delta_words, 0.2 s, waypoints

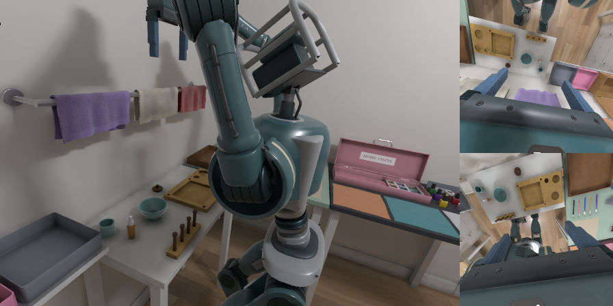R -56 24 940, 0 100 0, 38 0 92, 110. L -158 -14 640, 0 100 0, -38 0 -92, 110. Base. Camera 586, 4 36 93, 99 -10 0

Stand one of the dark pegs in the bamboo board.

R down 17 L down 17 B500500500
